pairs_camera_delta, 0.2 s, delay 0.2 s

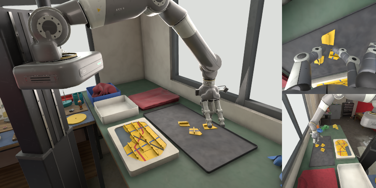R 353 114 948, 7 93 36, 1 36 -93, 20, tips 0 -23 176, 30 123 159, 0 20 178, -30 124 157. Base. Camera 560, -8 -93 -36

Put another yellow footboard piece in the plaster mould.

position x=+14 y=+10 z=+9 rotation rx=+0.2 ry=-2.4 rz=-1.5 thumb thumb_x=+0 thumb_y=+0 thumb_z=-1 index index_x=+0 index_y=+2 index_z=-2 middle middle_x=+0 middle_y=-1 middle_z=+0 ring ring_x=+0 ring_y=-1 ring_z=+1 | base forward=+0 left=+0 turn_left=+0.0
